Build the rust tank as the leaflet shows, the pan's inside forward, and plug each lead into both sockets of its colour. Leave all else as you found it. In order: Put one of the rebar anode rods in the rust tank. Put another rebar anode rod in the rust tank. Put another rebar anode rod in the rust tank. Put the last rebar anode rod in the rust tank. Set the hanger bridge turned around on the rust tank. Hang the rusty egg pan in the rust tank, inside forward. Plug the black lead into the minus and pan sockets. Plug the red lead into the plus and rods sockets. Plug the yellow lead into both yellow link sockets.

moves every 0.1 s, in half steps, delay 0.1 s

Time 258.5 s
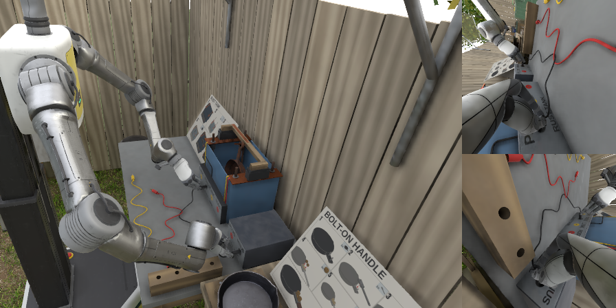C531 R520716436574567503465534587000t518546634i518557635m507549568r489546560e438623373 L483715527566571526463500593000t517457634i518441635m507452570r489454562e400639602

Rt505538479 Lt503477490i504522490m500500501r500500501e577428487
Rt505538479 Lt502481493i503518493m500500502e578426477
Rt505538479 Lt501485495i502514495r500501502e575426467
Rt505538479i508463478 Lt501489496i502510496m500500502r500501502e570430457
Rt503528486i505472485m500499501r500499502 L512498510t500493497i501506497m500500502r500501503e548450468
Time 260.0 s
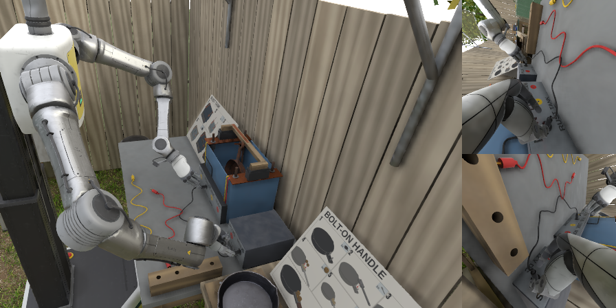C531 R519711436574567503466534587016t515528634i516573635m507547579r489544571e438619370 L480709526565571529459501591015t515472634i516427635m507453579r489457571e425611596

R466466497504518498500 L467486496503466500500
R462480499505524497500 L473494495501462498500
R462490502508526496500 L473498495500460500500e495538472
R463496503508526496500 L474498496500460500500e495538469
R463498503507526498500 L474498496501462498500e493540468
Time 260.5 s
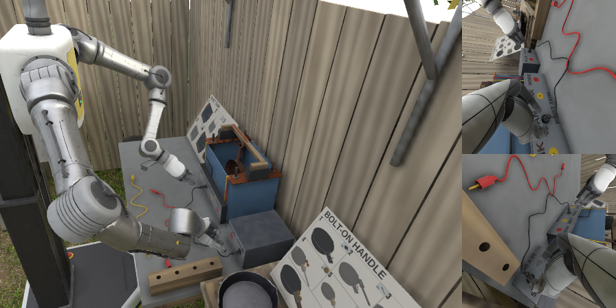C531 R510705435575566492484530594015t515529634i516573635m507547580r489544571e439607365 L472706525552571547432500573015t515471634i516427635m507453580r489457571e425616592

R465498501507526498500 L476498498501462498500e490542468
R463498500505526497500 L473500498501460498500e487544466
R463498500505526497500 L474498499501460498500
R462498502505526497500 L476498498501462498500
R463500500505528497500 L476498498501462498500
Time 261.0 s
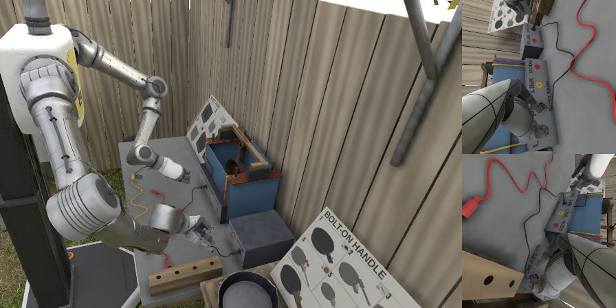C531 R501705434572565478508524597015t515529634i516573635m507547580r489544571e439605364 L465706526532571563411500546015t515471634i516427635m507453580r489457571e422626584

R465498501505528497500 L476498498501462498500
R465498501507526495500 L477498499500460500500e485536461
R465498501507526495500 L476498501500460500500e487532463
R465498501505526497500 L474498499503462500500
R465498501505528497500 L476500501503462500500
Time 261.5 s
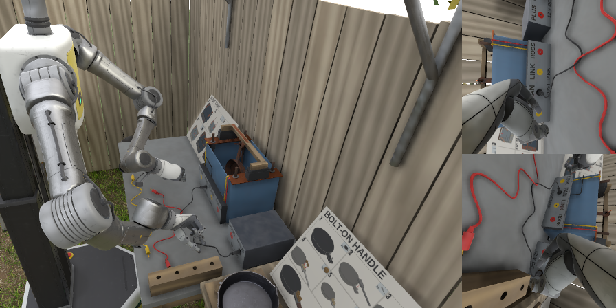C531 R492705434567565464532518593015t515529634i516573635m507547580r489544571e435610364 L458706526509571570401500512015t515471634i516427635m507453580r489457571e418636576

R465498501505526497500e488528505 L479498498500462500500e487524463
R466498503505524497500e489526507 L480500496498464499500e549456455
R467498501505526497500 L479498500501464498500e578418448
R469500500505526497500 L482496506503462500500e567422449
R466500500505526497500 L479496503500462500500e546444455
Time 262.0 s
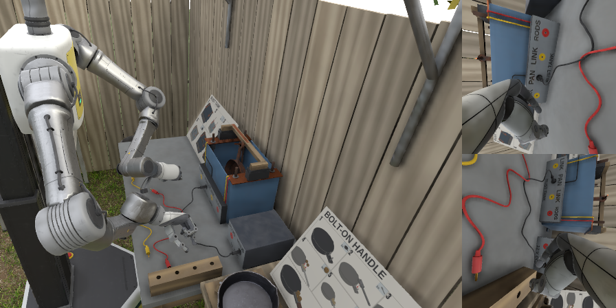C531 R483705433558567453554512583015t515529634i516573635m507547580r489544571e431617365 L452706526486571569402501479015t515471634i516427635m507453580r489457571e423632566

R465498501505528497500 L476494503500462500500e534456460
R463496503505528497500 L475494502499460502500e523468467
R465498501505526497500 L476496503499460502500e516476472
R466500500505526497500 L476498503500460500500e511482478
R466504500505528497500 L477498502500462500500e509486484
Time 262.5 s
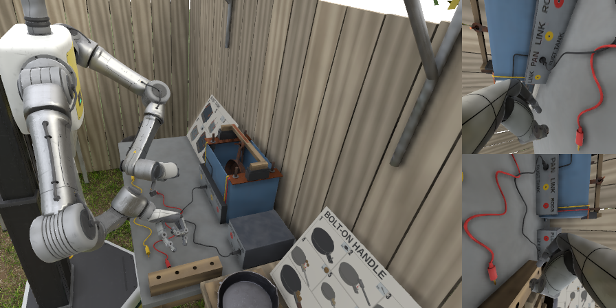C531 R474705433547568444573506568015t515529634i516573635m507547580r489544571e425626367 L445705526463571560415501447015t515471634i516427635m507453580r489457571e431622557

R467510501505528497500 L477502502499462502500e505494488
R467518501505526497500 L478508505499460502500e500502494
R473530501504520495500 L478522505500464500500e491516492
R479540500503514497500 L481540504500468500500e478538492
R487538500501508498500 L485546503500478500500e470548493
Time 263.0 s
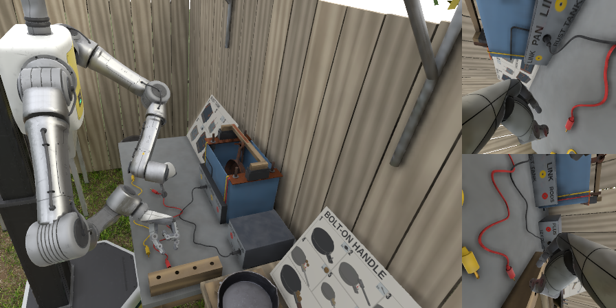C531 R466711432536570439586500551015t515529634i516573635m507547580r489544571e418636371 L439709526445571544438500422015t515471634i516427635m507453580r489457571e431622555

R494528500500504500500 L492542504e470544493
R497516500 L496526502498498499500e481528494
L497510500
hold
hold
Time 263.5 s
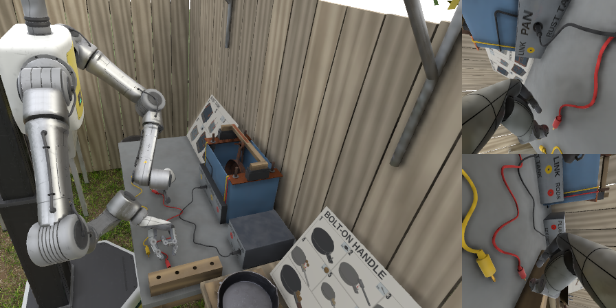C531 R465717432534571438587500549015t515529634i516573635m507547580r489544571e416640374 L438717526442571540444500417015t515471634i516427635m507453580r489457571e425631554

hold
hold
R499498502
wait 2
R503510497 L489512501
R504524493 L482526503e481526494
R501532493 L479534503e473538495
R500532494 L485534503e470538493
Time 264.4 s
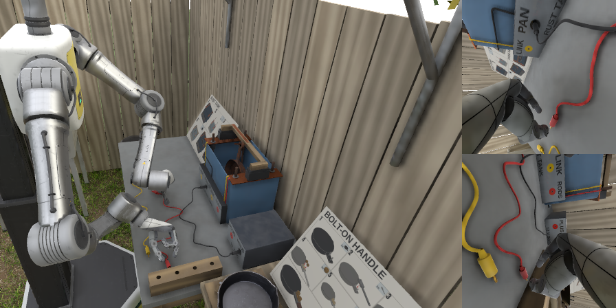C531 R466719431534571438587500549015t515529634i516573635m507547580r489544571e416641374 L436719526442571540444500417015t515471634i516427635m507453580r489457571e424633554

R500528497 L490530502e475532489
R500522500 L496524502e481522489
R497512500 L496514502
hold
R497502500
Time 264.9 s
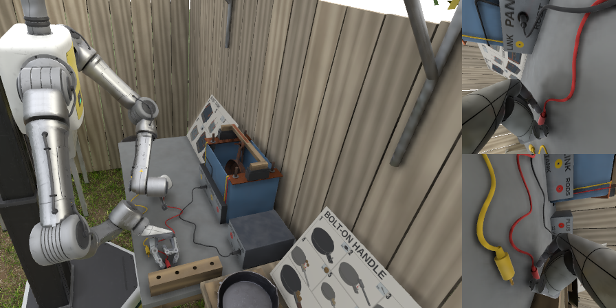C531 R467726430535570438587500549015t515529634i516573635m507547580r489544571e415643376 L434726527442571540444500417015t515471634i516427635m507453580r489457571e418640552

R499502502500502500500
Ri501499500
Rt500506499i501494499m500500499r500500499 Li501501500
Rt501514497i502487497m500500496r500500497 Lt500498500i500502500
Rt502526491i504475491 Lt501495500i501505500
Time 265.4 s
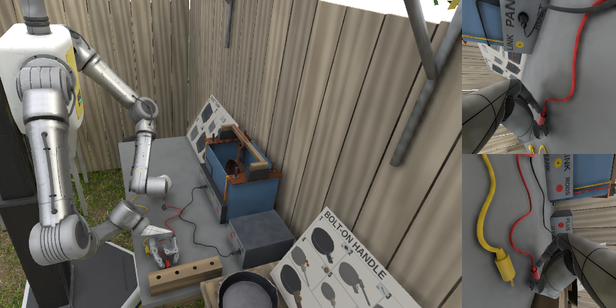C531 R467726431534570438588499548015t515529634i516572635m507547580r489544571e415643377 L434726527442571540444500417015t515471634i516427635m507453580r489457571e418640552

Rt504537484i506466484m500500497r500500497 L497504503500500500500
Rt504534484i506472486m500500497r500500497 Lt501494500i501506500
Rt503533485m500500497r500500497 L496504502t501493500i501507500
Rt503532485i505473486m500500497r500501497 Lt501492499i501507499
Rt503533485m500500497r500501497 Lt501491499i501509499
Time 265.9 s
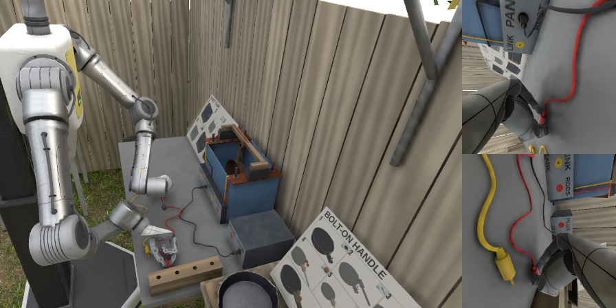C531 R466726430534570438588500548000t517538632i518560632m507547574r489544566e415643377 L434726527442571540444500417013t515470635i516429636m507453580r489457571e418640552

R497502500t504533484m500500497r500501497 Lt501490499i501509499
Rt503533484m500500497r500501497
Rt503533484m500500497 Lt501491499i501509499
Rt503532484m500501498r500501498 Lt502489499i501509499
Rt503532484m500501498r500501499 Li501509499
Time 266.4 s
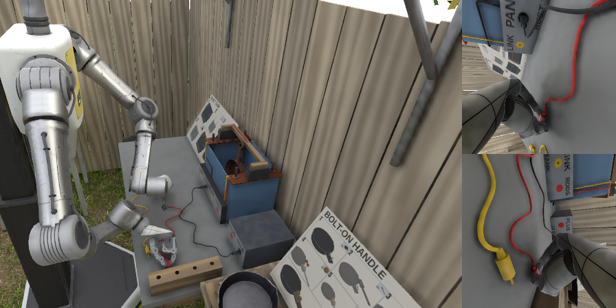C531 R466726431534570438588500548000t517538632i518560633m507548569r489546561e415643377 L434726527442571540444500417006t516466636i517435637m507453580r489457571e418640552

Rt503532484 Lt502489498i501509498
Rt503532485 Lt502479493i503518493m500500499r500500499
Rt503532485 Lt504465485i506532485m500500496r500500497
Rt503532484 Lt507454475i509541475
R499500502t503532484 L497504503t507455476i509540476m500500497r500500497
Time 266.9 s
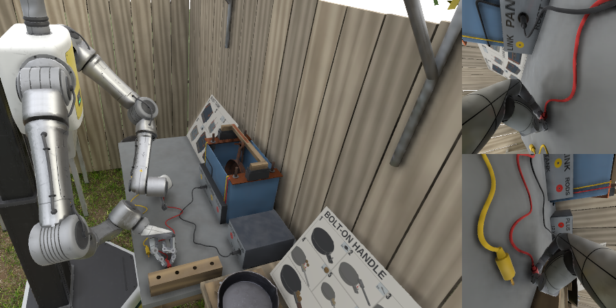C531 R466726431534570438588500548000t517538632i518560633m507549567r489547560e415643377 L434726527442571540444500417001t516463636i517439636m507453579r489457570e418640552

R497492500t503532484 L497488503t506455477i509541476m500500497r500500497e510488506
R499478502t503532484 L499468502t506456477m500500497r500500497e529468512
R500458500500498500500t503529487i505475487 L504442495500508500500t506457477m500500497r500500497e545444509
R502446501500496500500t501521492i503482492m500500499r500501499 L510428488500516500500t506457477i509542475m500500497r500499497e551430501
R505444504500490500500t500513496i502489496m500501499 L517438480500526500500t506457477m500500497r500499497e541440485
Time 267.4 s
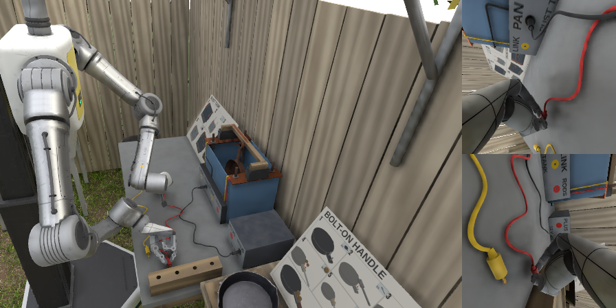C531 R467722431534571438588500548000t517538632i518561633m507549567r489547560e416641375 L435720526443571541442500419000t516461635i517439636m507453573r489457565e423634554

R511450509500482500500t500513496 L524460475502534501500t506457477m500500497r500499497e522466477
R517462511500476500500t500513496i502490497 L529478472502536501500t505460480i508540478m500500497e506490474
R521476512500474500500t501515495i502488496m500500501r500499500 L530490473500538500500t504466485i507534483m500499497r500499498e498504480
R521486512500472500500t501515496i502487496 L529496475500540500500t505462482i508538480e492510485
R521492512500472500500t501518494i502482493r500499501 L528498474500540500500t505459479i508541476r500498499e489514488
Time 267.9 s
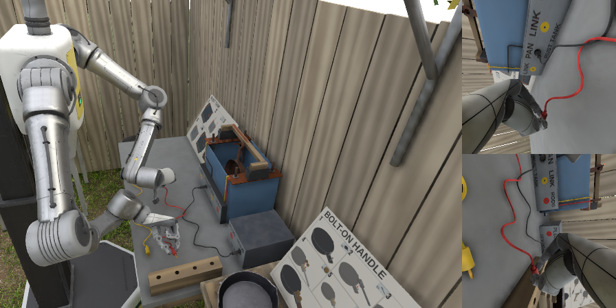C531 R471711433544571445578500562002t517538633i518562634m507550567r489547559e421632369 L442710520457571556421500439000t516461635i517439637m507452569r489455561e429626550

R521496512500472500500t502522492i504479491 L528500474498538499500t506457478i509543475e490516494
R519498511500472500500t502526489i505475488 L528500474498538499500t505457478e488520498
R521498512501472498500t503529487i503472485 L526498475500540497500t506457478e487518502
R522498511501472498500t503527486i498479487m500499500 L526498475500540497500t506458478e488516505
R521498512502472501500t503529485i503475485 L526500475498540499500t505458478i509543474e488516508
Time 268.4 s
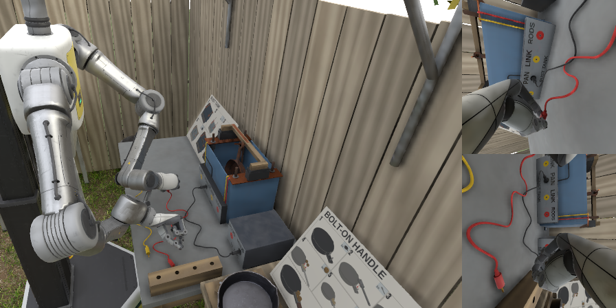C531 R477710437557570457560500580000t518545631i521554632m507549567r489546560e426624366 L451710514479570568404500471000t517461635i517438637m507451568r489453560e426630549

R521496512502472501500t499495503i498509504m499498513r500497511 L527500478500538500500t505458478e490516512
R512498508502482501500t499498503i498507504 L516500487500524500500t505458478e492510509
Rt500499502i499505503 L505500497498510499500t506458478i509543475
R499498502t501503501i500499501 L499498502t505462482i508539479
Ri500496500 Lt503469487i506532485m500499499r499499499
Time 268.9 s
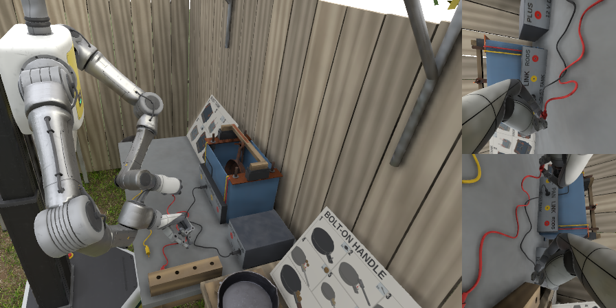C531 R482710439563571469544500590000t517542634i517561635m507547580r489543571e430619365 L458710509497570571400500495000t517461635i517438637m507451568r489453560e424633550

Rt500499500i500499500 Lt502478492i504524490m500499498
R494498498500508500500t499493500i499505500 L504498495500508500500t502478492m500500499e498502499
R488498495500518500500t498490500i499509500 L513498488500518500500t502477492e496506505
R482498493500526500500t498488500i499511500 L520498483500528500500t502477492m500501501r500501500e495506509
R481496492498530499500t498491500i499509500 L524498481500534500500t503475490i502527488m500500501e497504513
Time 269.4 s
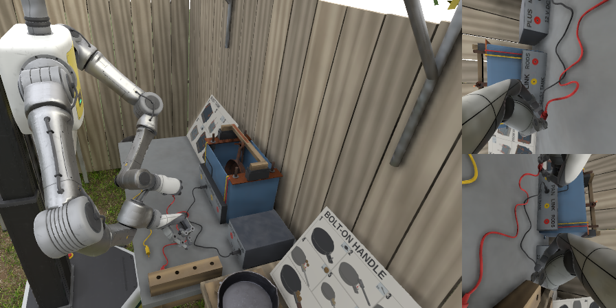C531 R481710438561571465550500587000t517539635i517563635m506547580r489543571e429620365 L459710508501570571400500502001t516462635i520438637m507451566r488452559e423633551

R481496492498534499500 L524498481498536499500t504470488i503531486r500501501e497502516
R479496490498534499500 L524498481498536499500t504466485i504534483e499502520
R481496489498534499500 L525498479498536499500t506462482i508537480e499502520
R481498489498534499500 L527498478498536499500t506459480i509540477e498502521
R482498490498534499500 L525498479500536500500t506456478i509542475e498500524
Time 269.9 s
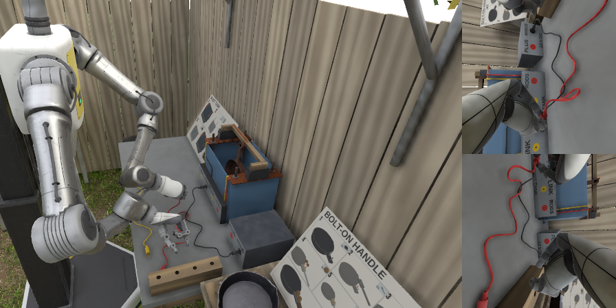C531 R476709435548571449573500569013t515530635i516571635m507547581r489543571e424629368 L467709502523570567405500533001t516462635i517439637m507451567r488454560e423634555

R482498490498534499500 L525498482499538502500t506456477e498500527
R481496489498536499500 L527498481497538500500t506457478e505492525
R481496489498536499500i500501500 L527498481498536499500t506457478
R482498490498534499500 L527498481498536499500t506457478
R483498489498534499500 L527496481497538500500t506457478
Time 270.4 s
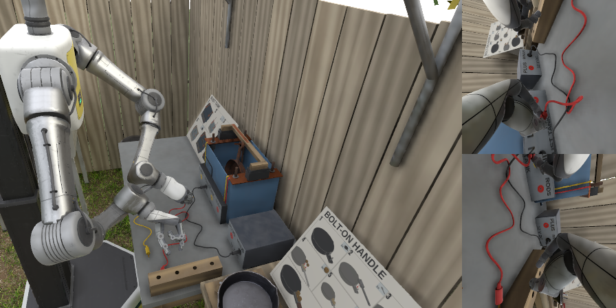C531 R471709431530571437590500543013t515530635i516571635m507547581r489543571e419638373 L476709496544570556421500561000t516461635i517439637m507451567r488454560e424632561

R482496487497534500500 L528496482497536500500t506457478
R482496487499534502500 L530496483497536500500t506457478e521466510
R483496489500534500500 L531500482499536502500t506457478e514476512
R483500489498534499500 L533500483499536502500t506457478e503494515
R482510487498534499500 L539508491497532500500t506457478e497502516
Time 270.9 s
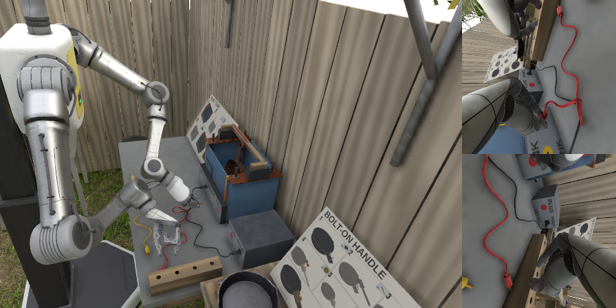C531 R466709427509571431599500513014t515530635i517572635m507547581r489543571e414645379 L484709489559570539445500584000t516461635i517439637m507451567r488454560e428625564

R483522489498530499500 L545516499498526499500t506457478
R490530494498520499500e493520523 L542522506498518499500t506457478
R495530496e501512517 L532520509t506457478
R498520499500502500500 L516512509499502502500t506457478
L505504504t505461481i508539478
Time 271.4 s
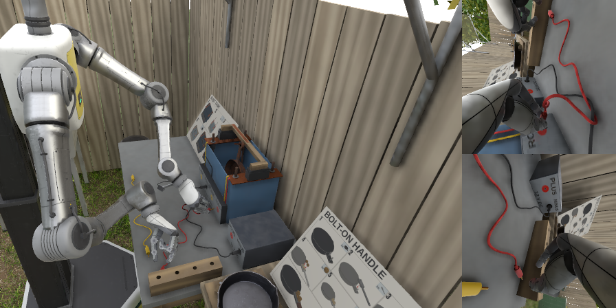C531 R463715425494571430600500492014t515530635i517572635m507547581r489543571e411651384 L495714488566570527463500593000t516461635i517439637m507451567r488454560e427626565

Lt504469487i506532485m500500499r500499499
Lt503477492i504524490
Lt503477492i504523491
Lt503477492i503524490
Lt503477492m500500501
